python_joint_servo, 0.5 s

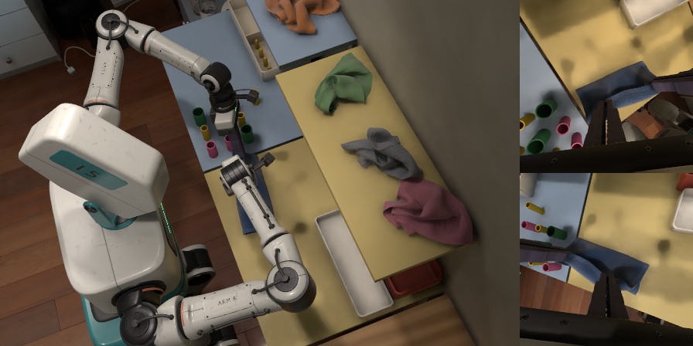R joints 102 13 -97 111 90 -64 95, 362 88 144, 11 31 -94, 10 -95 -30, 3. L joints 118 66 -120 121 -70 66 -153, 383 212 136, 1 -33 -94, -36 -88 30, 4. Torso joints 301. Base. Camera 267 -600 1515, 9 46 -88, 93 -35 -9
right.servo_j([1.788, 0.220, -1.699, 1.940, 1.579, -1.123, 1.656])
right.gripper.move(0.003)
left.servo_j([2.064, 1.155, -2.093, 2.116, -1.224, 1.148, -2.675])
left.gripper.move(0.004)
torso.move(0.301)
base.move(0.000, 0.000, 0.000)

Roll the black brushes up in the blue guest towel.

right.servo_j([1.738, 0.229, -1.667, 1.960, 1.646, -1.111, 1.630])
right.gripper.move(0.000)
left.servo_j([2.047, 1.183, -2.085, 2.123, -1.150, 1.227, -2.714])
